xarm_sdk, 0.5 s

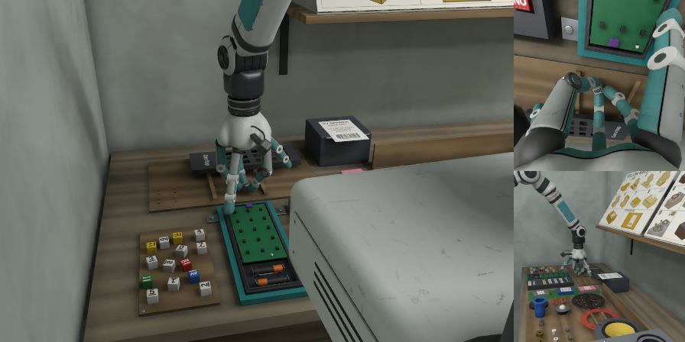R 649 137 848, -1 -1 -100, 74 68 -1, 13, tips 0 -14 146, 103 -34 137, 9 11 146, -10 12 146, -104 -34 136. Base. Camera -133 320 1289, 86 -23 -46, -25 -97 0
arm.set_servo_cartesian([649.0, 136.6, 847.8, -179.5, 0.0, 132.7])
arm.set_gripper_position(72)
arm.move_thumb(0.0, -14.4, 145.9)
arm.move_index(103.5, -33.6, 137.1)
arm.move_middle(8.5, 11.3, 146.2)
arm.move_ring(-9.5, 12.2, 146.4)
arm.move_little(-103.9, -33.9, 136.1)
base.move(0.0, 0.0, 0.0)

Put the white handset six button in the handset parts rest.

arm.set_servo_cartesian([648.0, 136.6, 843.3, -179.7, 0.5, 132.8])
arm.set_gripper_position(53)
arm.move_thumb(0.0, -13.4, 145.9)
arm.move_index(103.7, -33.2, 136.5)
arm.move_middle(7.5, 10.1, 145.6)
arm.move_ring(-7.3, 10.0, 144.9)
arm.move_little(-103.9, -34.0, 136.0)
base.move(0.0, -0.1, 0.0)
